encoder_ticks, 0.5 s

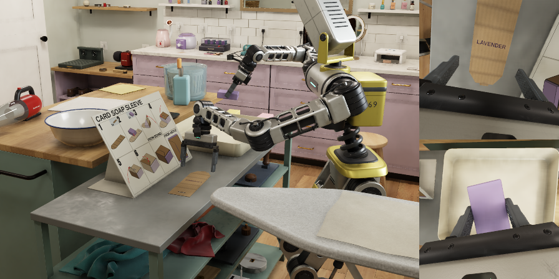R joints 70 102 -62 130 77 -70 -137, 379 -420 212, 52 -11 -85, -21 -98 0, 59. L joints 65 2 -68 65 -133 102 119, 521 25 45, 11 19 -98, 91 -42 2, 110. Torso joints 386. Base. Camera 537 1694 702, -3 -95 -32, -100 3 0
2845,3214,1348,3522,2929,1253,494,59,2793,2071,1277,2787,537,3214,3403,110,386,0,0,2048

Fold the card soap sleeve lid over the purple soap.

2835,2981,1399,3561,2824,1059,716,49,2804,2204,1241,2907,539,3141,3175,110,386,0,0,2048
